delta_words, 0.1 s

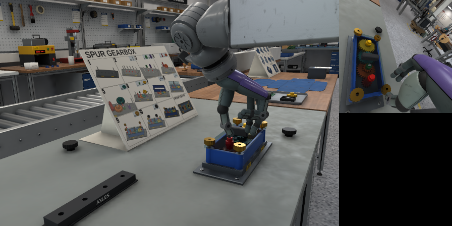R 144 182 553, 0 100 0, 95 0 32, 34, tips 15 23 122, 24 72 123, 7 72 123, -9 32 78, -18 32 70. Base. Camera 1137, -1 25 97, 100 2 0

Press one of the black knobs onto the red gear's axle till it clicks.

R right 1 up 1 near 1 open 1t500500500i499501499m500501500r500500499l500500500 B502500500
